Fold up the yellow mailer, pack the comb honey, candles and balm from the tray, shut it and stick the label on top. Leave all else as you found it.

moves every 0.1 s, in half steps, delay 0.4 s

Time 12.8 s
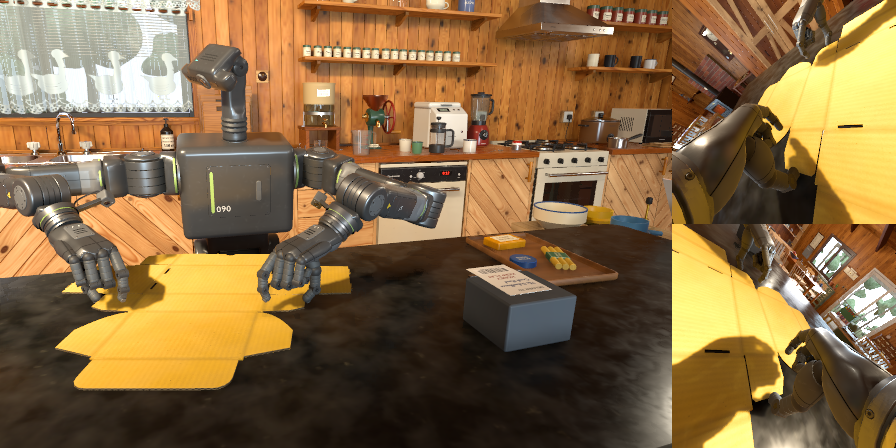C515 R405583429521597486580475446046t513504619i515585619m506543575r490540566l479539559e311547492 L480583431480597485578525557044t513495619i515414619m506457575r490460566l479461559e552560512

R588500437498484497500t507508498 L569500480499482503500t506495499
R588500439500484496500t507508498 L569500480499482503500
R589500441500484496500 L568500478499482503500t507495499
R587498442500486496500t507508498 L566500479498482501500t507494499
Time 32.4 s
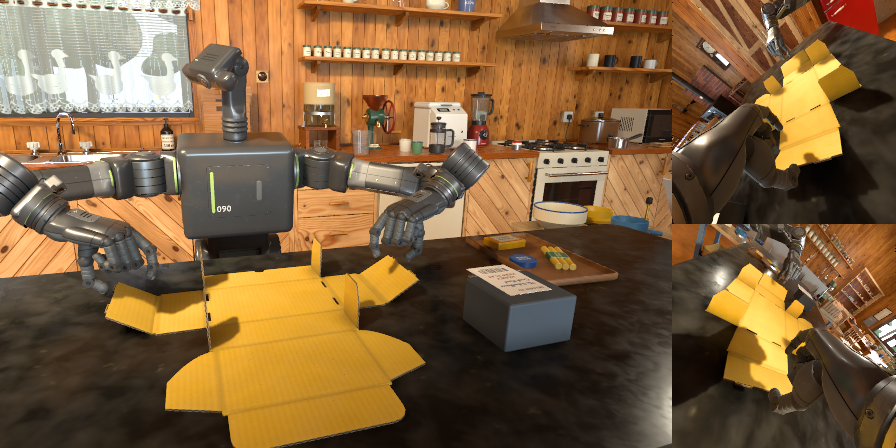C515 R416575418526597502596474509042t515508618i515586619m506543575r490540566l479539559e330548468 L529575454477596487584526547041t515492618i515414619m506457575r490460566l479461559e568557542

R555466520 L446466485
R541468516 L455468489
R529468511 L468468493
R529462511 L468462493
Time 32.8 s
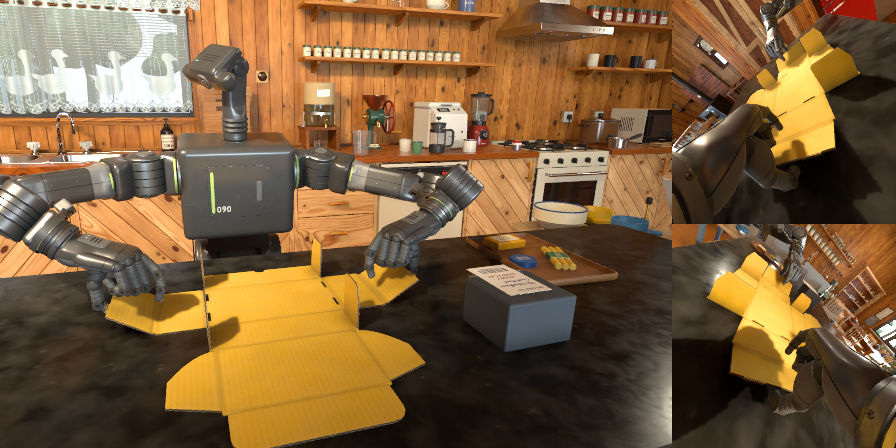C515 R421581420526597503596474509042t515508618i515586619m506543575r490540566l479539559e331549467 L524581452477597488584526547042t515492618i515414619m506457575r490460566l479461559e567559541

R532454512 L468454493
R536450514t500502500 L466450492t500498499
R537452513t500502499e523474487 L462452489
R540454514 L459456489
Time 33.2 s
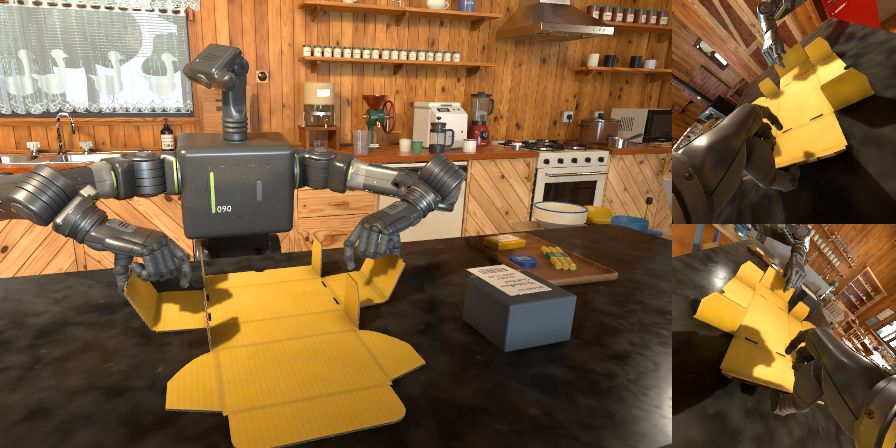C515 R430575423525597502596474509043t515507618i515586619m506543575r490540566l479539559e335547464 L515575449477597487584526547043t515493618i515414619m506457575r490460566l479461559e566556536

R540462514 L459462489
R535472513 L463472491
R523484508t501502500 L476482495
Rr499500499 Lr500500499
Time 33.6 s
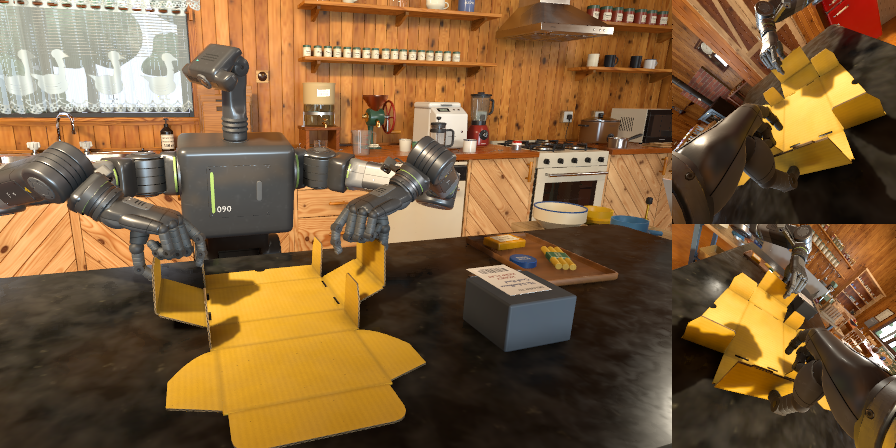C515 R436567425526597502596474509043t515507618i515586619m506543575r490540566l479539559e339543461 L509567447477597487584526547042t515493618i515414619m506457575r490460566l479461559e564553531

Lt501497500
L498500501
Lr499501499
R480484497t501498505i500505506 L517486509t501499500i500505493
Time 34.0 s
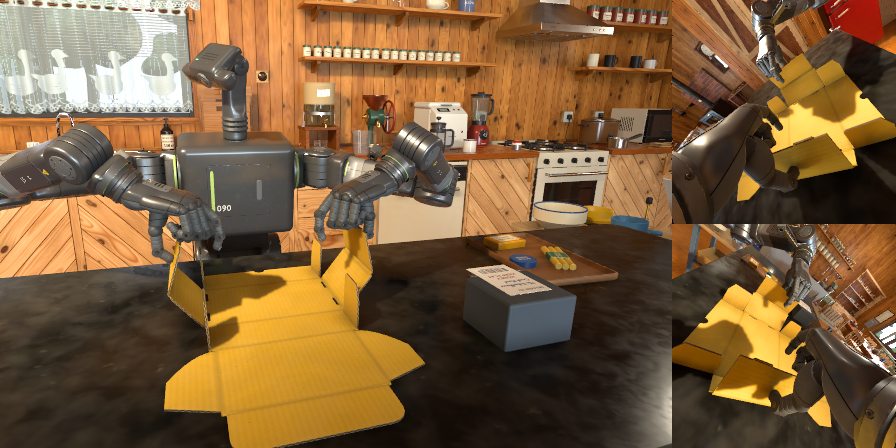C515 R443561427525597502596474509043t514507618i515586619m506543575r490540567l479539559e344540459 L502561445478597487585526547043t515493618i515414619m506457575r490460567l479461559e562550526

R444458490t501488507i500512506 L549458523
R443442493496498505500t499486505i500512504 L547442543498502505500t500499500i500504493
R487452510489490513500t502486500i500510500 L499444563493508513500t500499500i500500499r501500500e521492541
R537472525482484521500t502492498i500508499e548456480 L446466576490514519500t500490499i500505501m500500498r501499499e519508542
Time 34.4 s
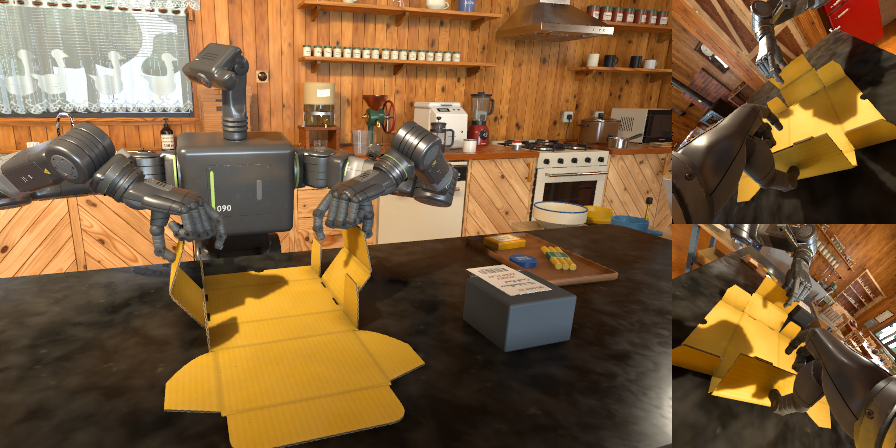C515 R443561427526597502596474509042t515508618i515586619m506543575r490540566l479539559e344540459 L502561445478597487585526547042t515493618i515414619m506457575r490459566l479461559e562550525

R559482527478482526500t501495499 L425482579489516522500t501487497i501508499m500500497r500499498l500499498e516518541
R564488528480484525500t499498500 L421494581490516524500i501508498m500500497r500500497l500500498e514524545
R568502531483486523500t498500500 L420510586493514520500t500503493i500497496m500500501r500500501l500500501
R573520532488490516500 L423528584494512517500t500504492i500495497
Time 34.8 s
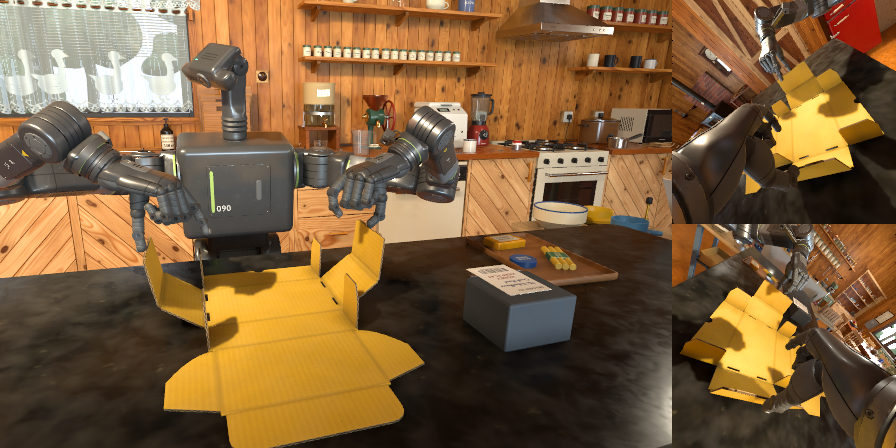C515 R436553426523597500597477512065t515492624i515601625m506543575r490540566l479539559e342537460 L507552452474596486585529545039t515492618i515420611m506457575r490460566l479461559e565549531

R578540529493496508500 L425544579496510514500t500503493
R579558527497498504500 L432562566497508511500
R570572523499500503500e550516483 L441578549m500500501
R555584520e536524487 L456588532e501526522
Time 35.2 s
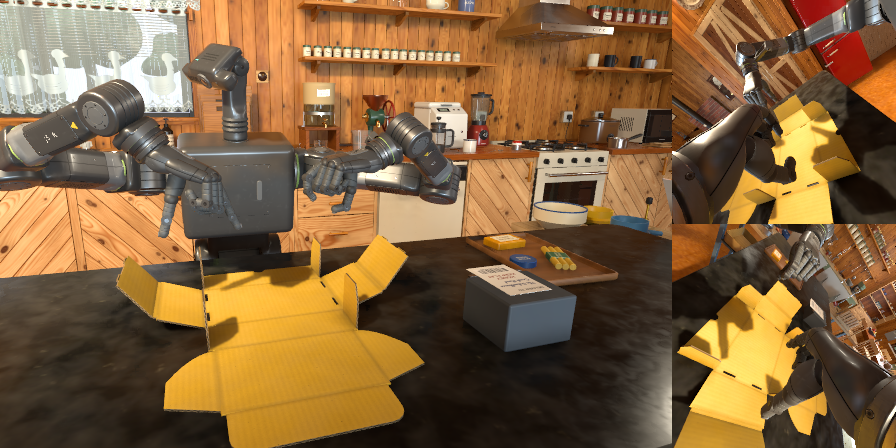C515 R447551430507599489597496524072t516487623i515604624m506543575r490540566l479539559e354528456 L492551467460590483583544534025t516481614i516427610m506457572r490460564l479461558e568552540

R538594515e524534489 L476584514e500524516
R524592510e513540490 L489562501
R515580506 L496534497
R507564505
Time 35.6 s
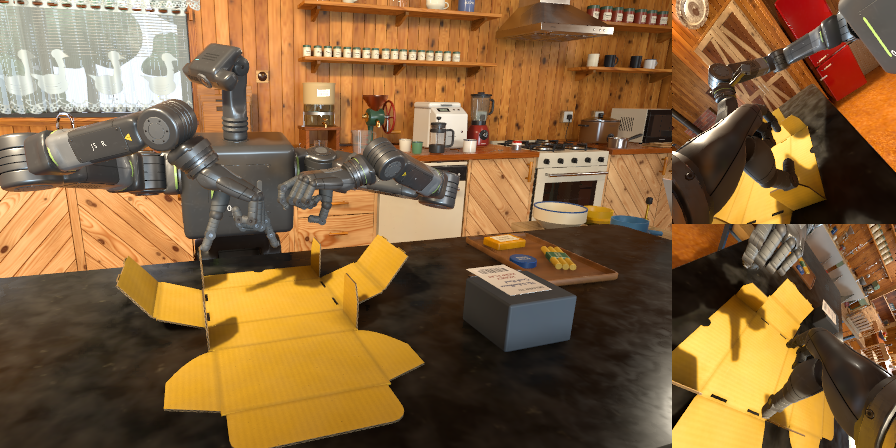C515 R462561435502599486596502527071t515488623i515604624m506543575r490540566l479539559e365529452 L479562480453587483582550529030t516484607i516423608m506457574r490459566l479461559e569558548

R503546505
R497538504
R497530499
R497534499
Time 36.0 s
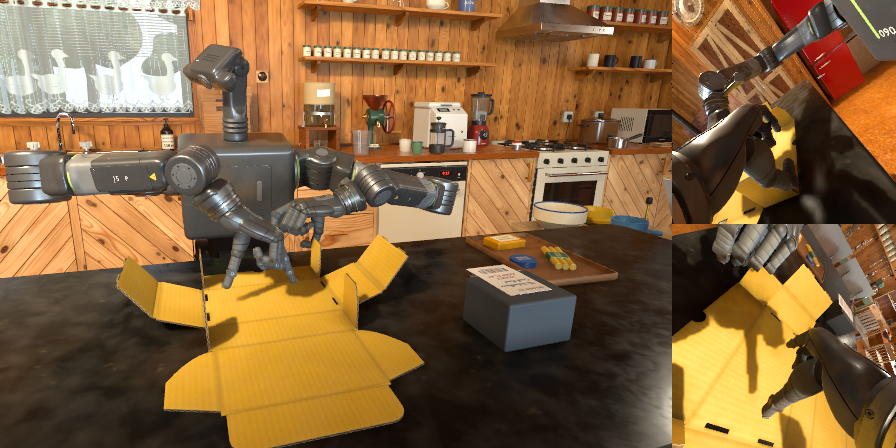C515 R468579437502599487596502526071t515488623i515604624m506543575r490540566l479539559e369536450 L476575481452586484582550529030t516484607i516423608m506457575r490459566l479461559e569562550

R497534499i501502499 L502500499
Rt502501501
R496532497t503502501i503503499
Rt504503501i503504499
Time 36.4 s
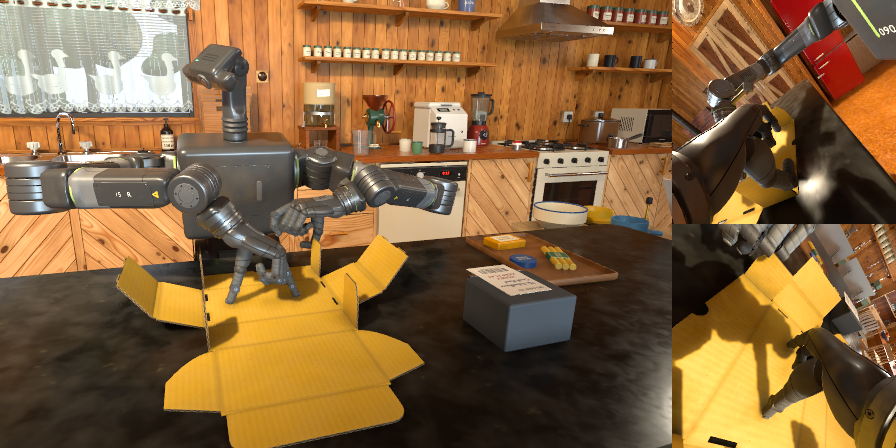C515 R469585438504599486596500526072t514487623i514604624m506543575r490540566l479539559e369539450 L476575482453586484582550528030t516484607i516423608m506457575r490459566l479461559e569562550

hold
Rt504504502i503505499
Rt505505502i504504499 L502498495
Ri504504499
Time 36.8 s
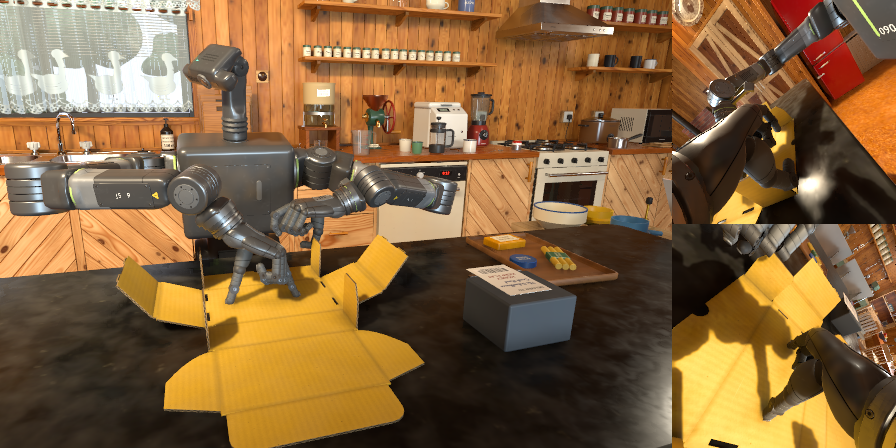C515 R469585438505599486596499526073t513485622i513603624m506543575r490540566l479539559e369540450 L476575482453586484582550528030t516484607i516423608m506457575r490459566l479461559e569562550

Rt505505502 L502498495
hold
Rt505506502i504501500
hold
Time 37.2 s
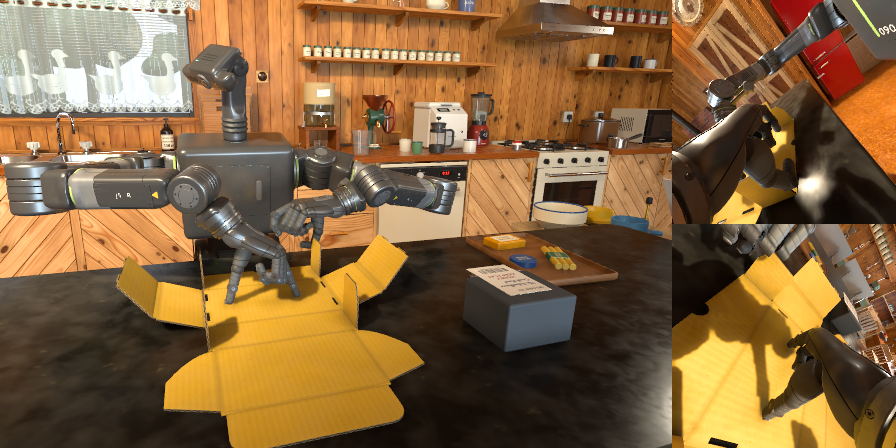C515 R469585438505599485596499526074t513486622i514606624m506543575r490540566l479539559e369540450 L476575482453587484582550528030t516484607i516423608m506457575r490459566l479461559e569562550

L500500496501500497500
Rt505506502 L502510487503500489500
Rt505507502i503500500 L503516477507500480500
Ri503499501 L506510474506500483500
Rt506507503 L508494473
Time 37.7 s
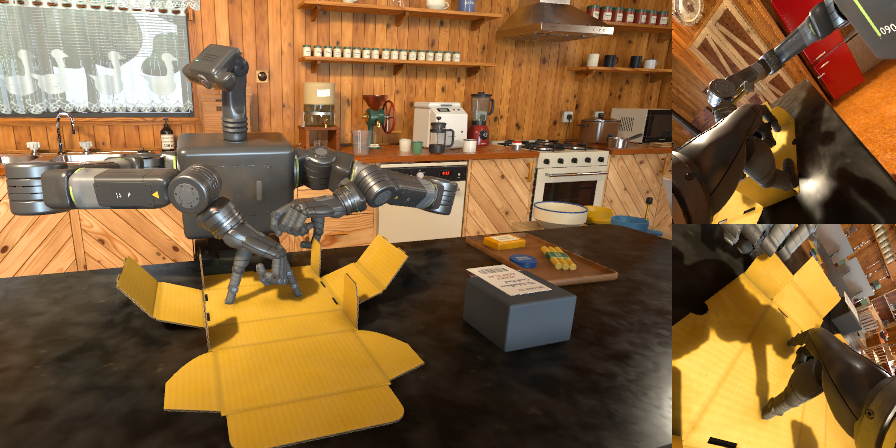C515 R469585438504599485597500526074t514486622i515607623m506543575r490540566l479539559e369539450 L476575481453587484582550529030t516484607i516423608m506457575r490459566l479461559e569562550

Rt506508503 L509480472
Ri504498501 L510472465
Rt506508503 L513470458t497500500
Ri504497502 L515470453
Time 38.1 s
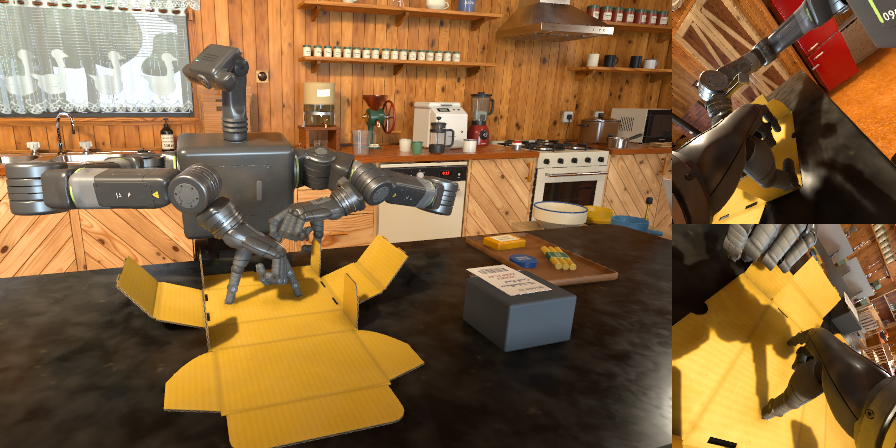C515 R469585438504599485597500526075t514486622i515608623m506543575r490540566l479539559e369539450 L477577478461591487586541530030t517484607i516422608m506457575r490459566l479461559e568561543

L516474447t494500500
Rt507508503i504496502 L518480442t493500500e486494462
L519488439t492500500e486496462
Rt507509503i504496502 L519496436t491501500e484500463
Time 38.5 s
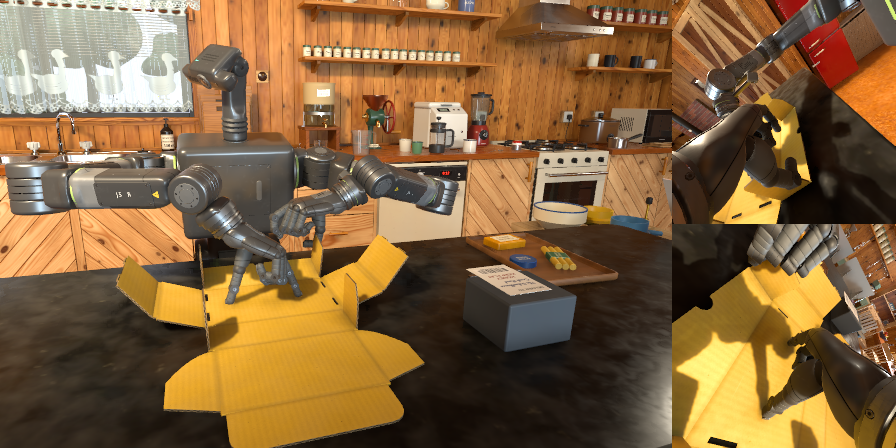C515 R469585438504599485597500526074t514487623i515608623m506543575r490540566l479539559e369539450 L478572473462592487586540531030t520484607i516422608m506457575r490459566l479461559e567560540

L519506439t492501500e482510464
L518514442t493502500e484510468
Rt507510503i504495502 L514516451
Ri503495502 L514512455
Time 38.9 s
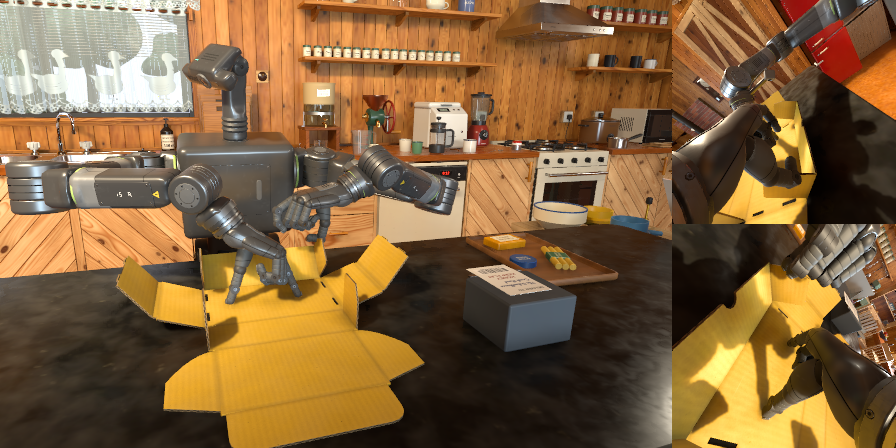C515 R469585438504599485597500526074t514487623i515607623m506543575r490540566l479539559e369539450 L481567464462592486586540531028t519483607i516422608m506457575r490459566l479461559e565558533

Ri503494502 L516486450496500500500t500502500
L519462436490498499500
L525458415487496498500t502502500
Ri503493503 L532474397487492498500t504500500e465480446
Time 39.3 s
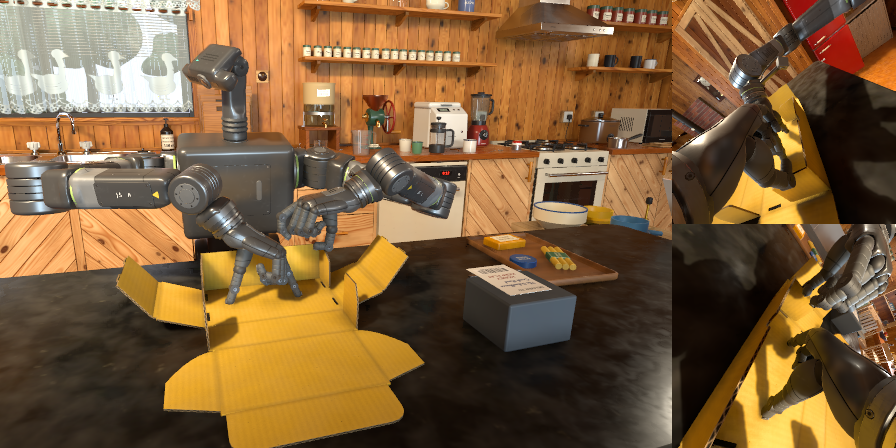C515 R469585438504599485597500526074t515487623i516607623m506543575r490540566l479539559e369539450 L484568454462592487587540530029t512483607i516422608m506457575r490459566l479461559e562559527

Rt506511503i502492503 L535490386490490499500e459482443
L537494385490488499500e455482440
Rt505512504i502492503 L537502385490488499500e449488437
Ri502492503 L537508385490488499500e442486438
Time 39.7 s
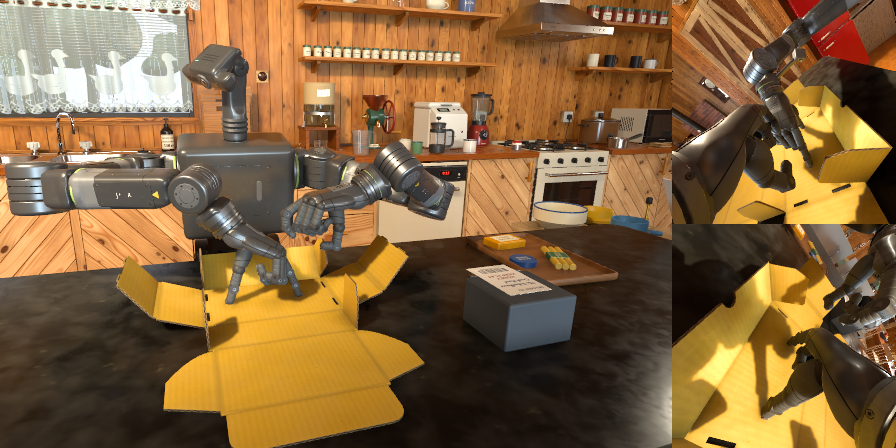C515 R469585437504599485596500526074t516486623i516608623m506543575r490540566l479539559e369539450 L488563442463591482587541529030t512485607i516422608m506457575r490459566l479461559e558557519

Ri502491503 L533512392492488498500
L529514405492488498500
Rt505513504 L520508441
L510504474
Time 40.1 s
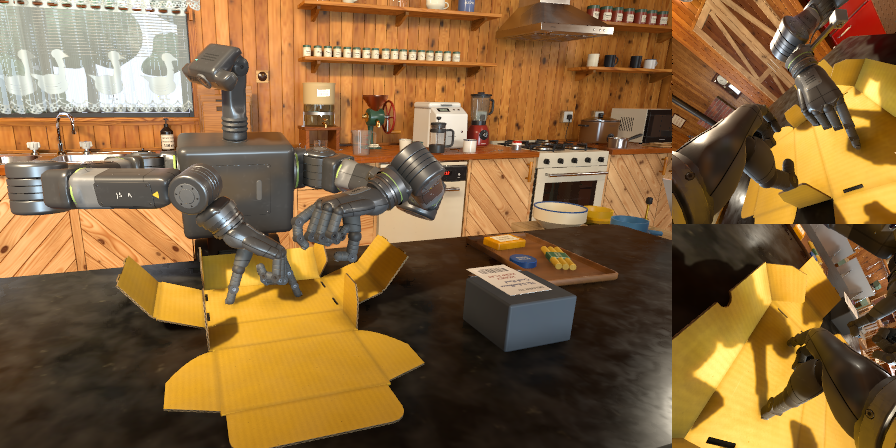C515 R469585438504599485596500526074t515487623i516607623m506543575r490540566l479539559e369539450 L496562417466590473584542533030t515484607i516422608m506457575r490459566l479461559e546553505

Ri502490503
hold
hold
Rt505513504i502489504
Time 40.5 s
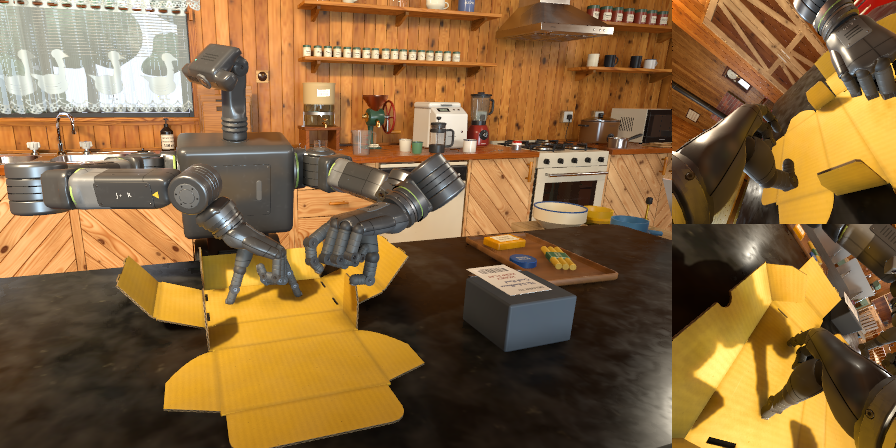C515 R469585438504599485596500526074t515487623i516607623m506543575r490540566l479539559e369539450 L500564402468589468583543536030t515484607i516422608m506457575r490459566l479461559e538551497

hold
Rt505514504 L501500502
Ri501489503
Ri501488503
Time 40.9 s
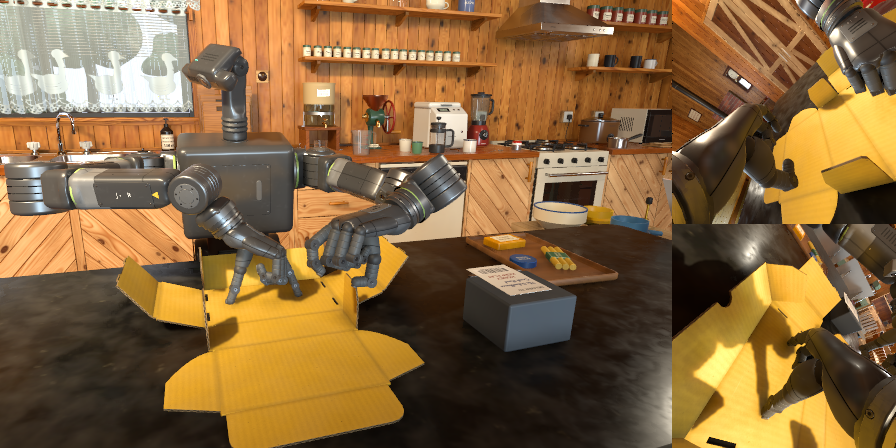C515 R469585438504599485596500526074t515487623i516607623m506543575r490540566l479539559e369539450 L500564402468589467583543536030t515484607i516422608m506457575r490459566l479461559e537551497

hold
hold
Ri502487504
Rt505515503i502486504
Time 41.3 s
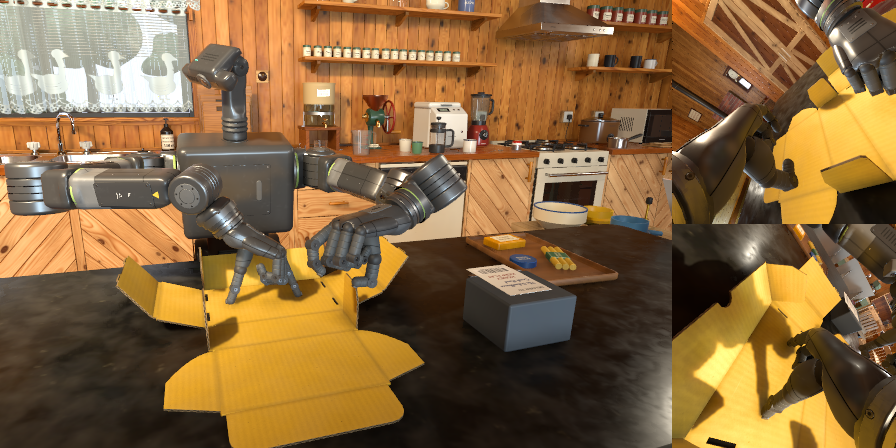C515 R469585438504599485596500526073t515487623i515607623m506543575r490540566l479539559e369539450 L501564402468589467583543536030t515484607i516422608m506457575r490459566l479461559e537551497

Ri502484504
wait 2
Rt505516504
Rt505516504
Rt505517504
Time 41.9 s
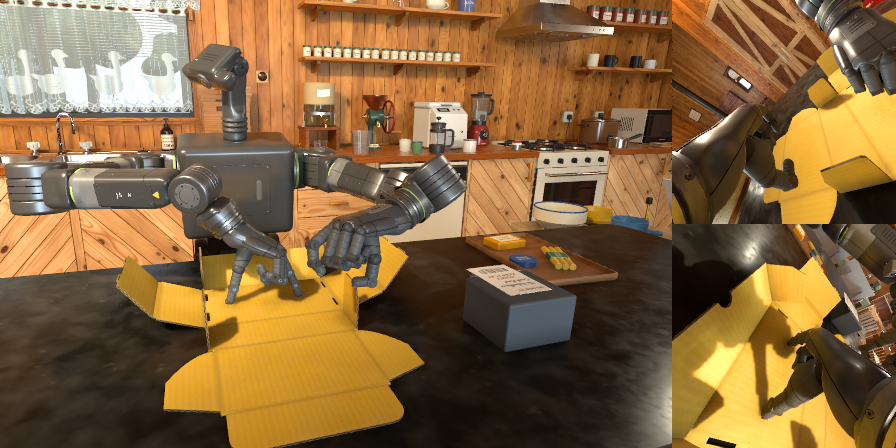C515 R469585438504599485596500527074t515486622i515607623m506543575r490540566l479539559e369539450 L501564402468589467583543536030t515484607i516422608m506457575r490459566l479461559e537551497

hold
hold
Rt505518505
hold
Rt505519505
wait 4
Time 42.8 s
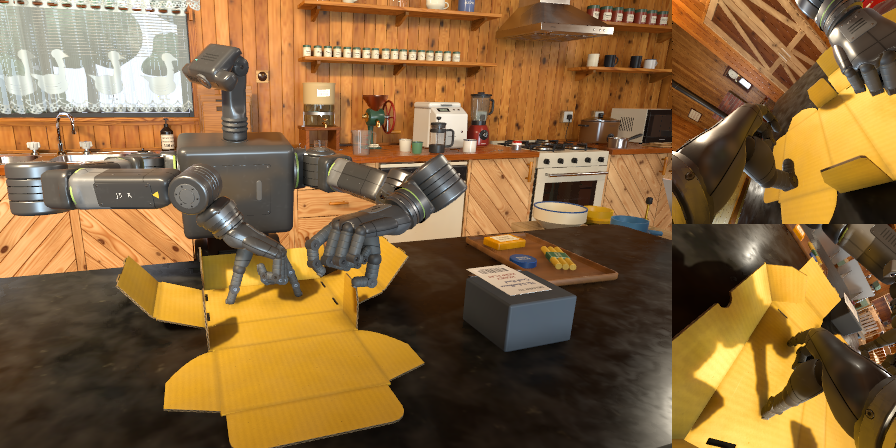C515 R469585438504599486596500527074t515487623i515607623m506543575r490540566l479539559e369539450 L501564402468589467583543536030t515484607i516422608m506457575r490459566l479461559e537551497

Rt505517504
hold
hold
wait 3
Rt506518504
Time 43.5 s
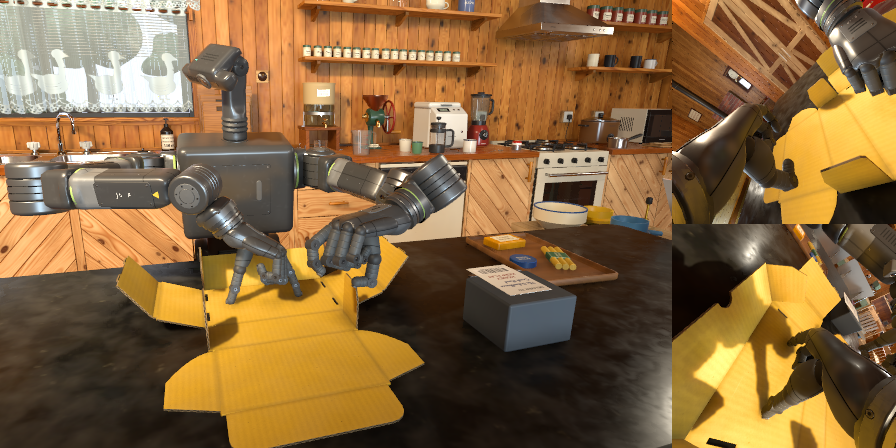C515 R469585438504599485596500526073t515487623i515607623m506543575r490540566l479539559e369539450 L501564402468589467583543536030t515484607i516422608m506457575r490459566l479461559e537551497

Ri503484504
L500510500
L501536497
L501558497
L501566497
Rt505519504 L498550505
Rt505518504 L497528515
Ri502484504 L494506526e530510525
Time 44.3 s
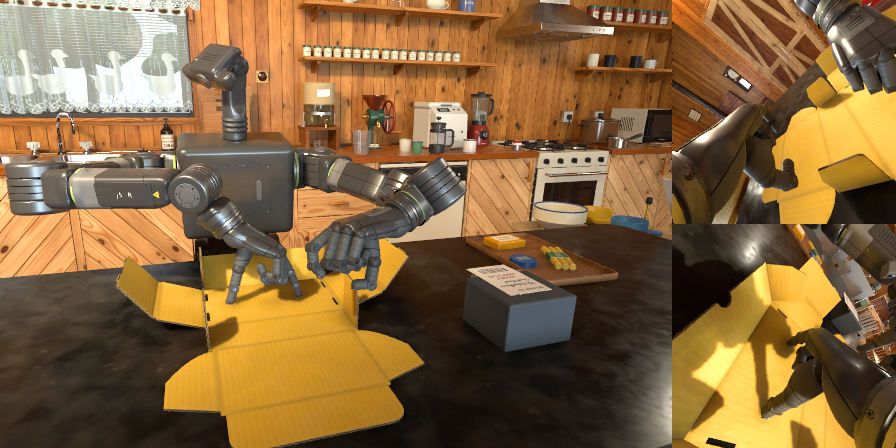C515 R469585438504599485596500526074t515487623i515607623m506543575r490540566l479539559e369539450 L501568402468589467583543536030t515484607i516422608m506457575r490459566l479461559e537554497

Rt505517504 L490488531500502500500
Rt505516504 L488476536500506500500
Rt505515504 L486468540502510499500
Rt504514504 L484466548499514498500t502500500
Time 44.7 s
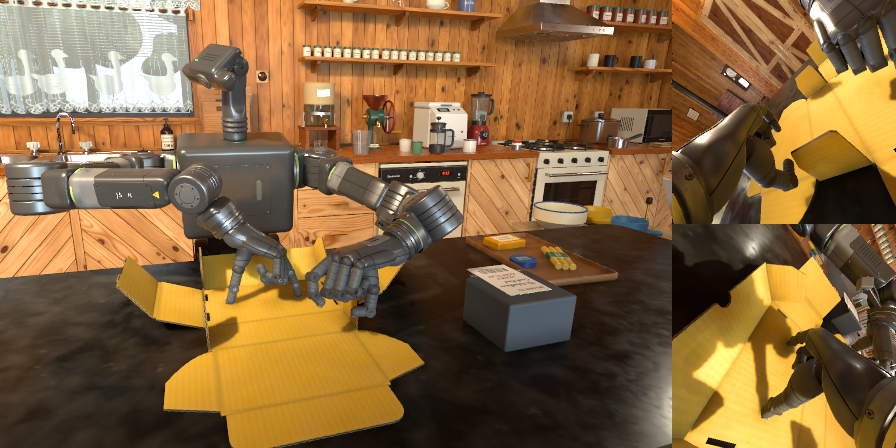C515 R469585438504599486596500526074t515487623i516607623m506543575r490540566l479539559e369539450 L500577403468589467583543536030t515484607i516422608m506457575r490459566l479461559e540559500

L479468557495516496500t504500500
Rt504513503 L479474565490514494500t506500500
Ri501485504 L477484570483512491500t507500500
L477496570479510491500t509501500e546514557
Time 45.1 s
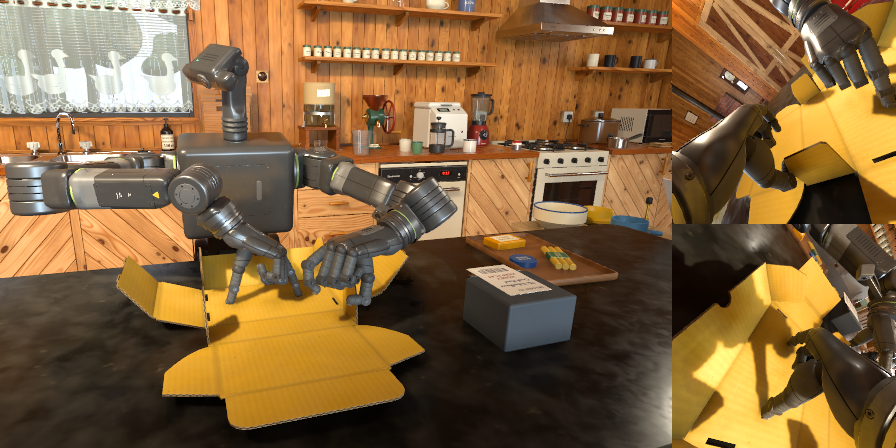C515 R469585438504599486596500526074t515486623i516607623m506543575r490540566l479539559e369539450 L498572410468589469585542533029t512484607i516422608m506457575r490459566l479461559e545558504

L478508567475506491500
L480518559475502493500t509502501
L483526551481500495500t509502501
L488528536488500500500t508503501
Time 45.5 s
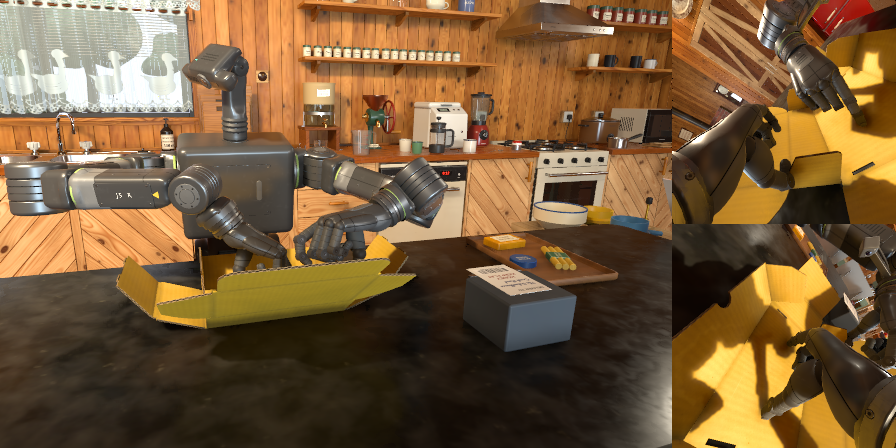C515 R469585438504599486596500526074t515486622i515606623m506543575r490540566l479539559e369539450 L494567421469588463589540521028t511482606i516422608m506457575r490459566l479461559e552559512

L494524517t506503500
Ri503485504 L499518503499500503500t503503500
Rt505513503 L500514496
L500514496t503504500
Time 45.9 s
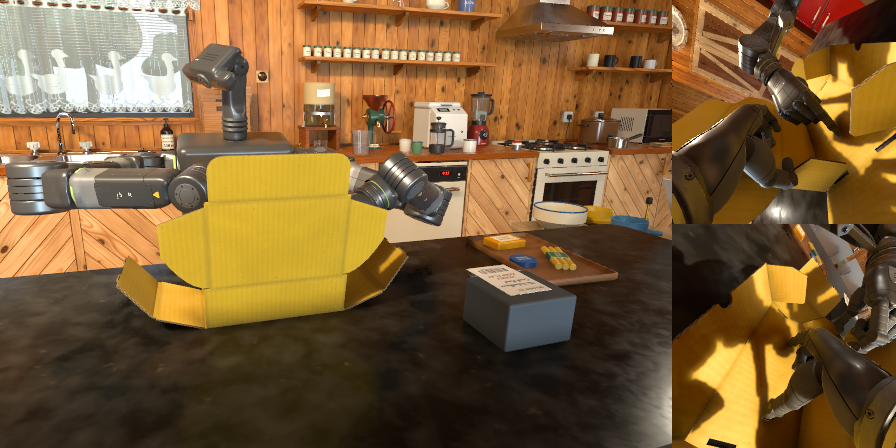C515 R469585438504599485596500527074t514486622i514606623m506543575r490540566l479539559e369539450 L491567431473583452592537513028t517482607i516422608m506457575r490459566l479461559e557561520

Rt506512503
Lt502504500
Ri504485504
Lt501504500
R495530498
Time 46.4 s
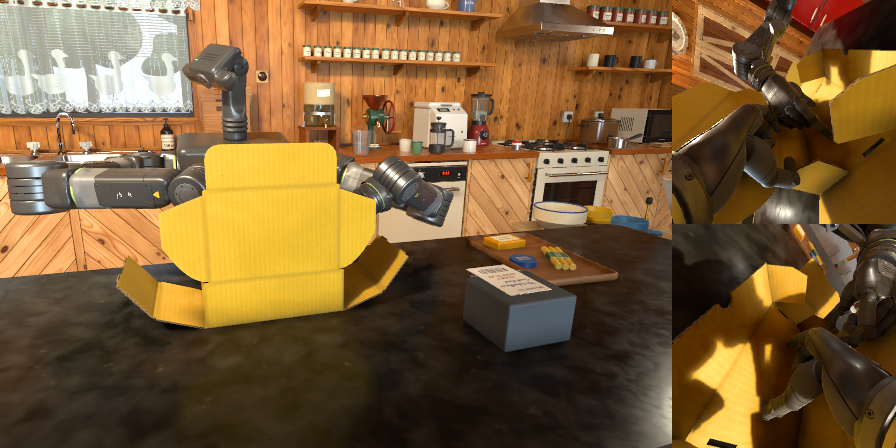C515 R469585438504599485596500526074t514486622i514607623m506543575r490540566l479539559e369539450 L491568434474582450592537513029t518483607i516422608m506457575r490459566l479461559e559562523

R489504501 Lt501504500
R483468507t506511503
R475430509e482462508 Lt501503500
R469402510502502499500t500499500i500497501e475452512 Lt500503500
R462402510508504489500t496493499i498510498e456466516
R458416510515508478500t496492498i498512497
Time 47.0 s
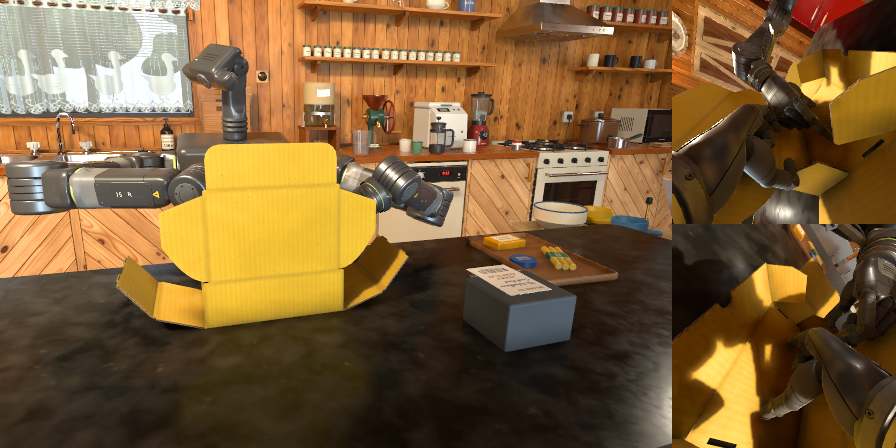C515 R469585438504599486596500526071t515488623i515606623m506543575r490540566l479539559e369539450 L490568434473582450592537513030t517484607i516422608m506457575r490459566l479461559e559562523

R450426505518512471500i498509497
R447430504520512470500t499498499
R450436505521512472500
R455444505519510476500
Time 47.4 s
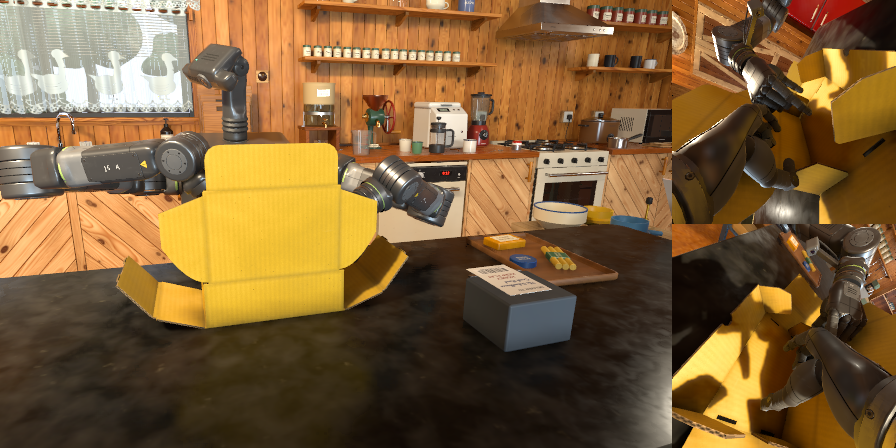C515 R464570440505599488597498525062t518493625i517597626m506543575r490540566l479539559e364532452 L491568434474582450592537513030t516484607i516422608m506457575r490459566l479461559e559562523

R468462504514506483500
hold
hold
R503500501500500500500
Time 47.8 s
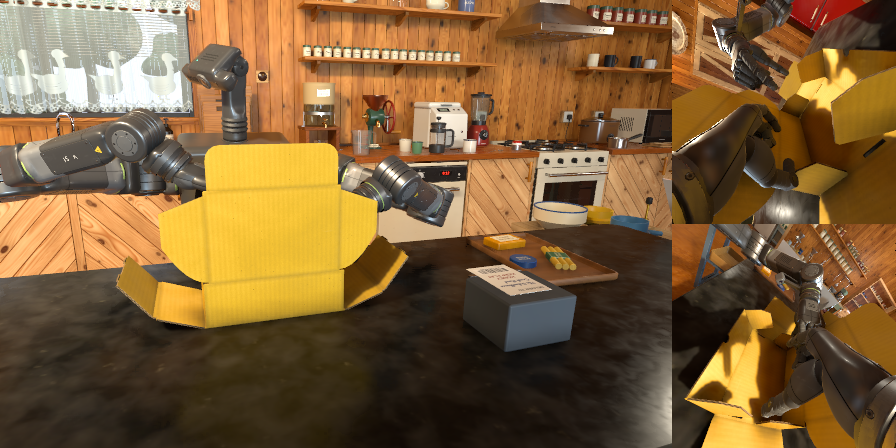C515 R455556441523597499596477516071t516488623i515606623m506543575r490540566l479539559e350535456 L490568434474582450592537513030t516484607i516422608m506457575r490459566l479461559e559562523

hold
hold
Lt501503499
hold
